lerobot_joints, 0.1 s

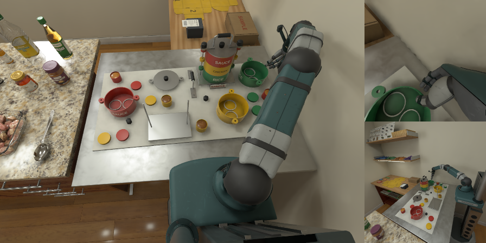R joints 33 66 46 56 49, 668 -358 93, 6 50 -86, 20 -85 -48, 20, tips 15 29 124, 24 64 125, 7 64 125. Torso joints 712. Base. Head -4 62. Camera 4 168 764, 46 -3 -88, -7 -100 0
{"j1.pos": 33.4, "j2.pos": 65.6, "j3.pos": 46.1, "j4.pos": 56.5, "j5.pos": 49.1, "grip.pos": 21, "thumb_x.pos": 15.2, "thumb_y.pos": 29.3, "thumb_z.pos": 124.5, "index_x.pos": 23.7, "index_y.pos": 64.5, "index_z.pos": 125.3, "middle_x.pos": 6.6, "middle_y.pos": 64.0, "middle_z.pos": 125.5, "t1.pos": 711.7, "forward.pos": 0.0, "left.pos": 0.0, "turn_left.pos": 0.0, "pan.pos": -4.3, "tilt.pos": 62.2}

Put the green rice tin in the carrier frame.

{"j1.pos": 33.2, "j2.pos": 67.5, "j3.pos": 46.3, "j4.pos": 54.3, "j5.pos": 49.2, "grip.pos": 21, "thumb_x.pos": 15.3, "thumb_y.pos": 29.5, "thumb_z.pos": 124.5, "index_x.pos": 23.7, "index_y.pos": 64.7, "index_z.pos": 125.3, "middle_x.pos": 6.6, "middle_y.pos": 64.2, "middle_z.pos": 125.6, "t1.pos": 711.7, "forward.pos": 0.0, "left.pos": 0.0, "turn_left.pos": 0.0, "pan.pos": -4.2, "tilt.pos": 62.2}
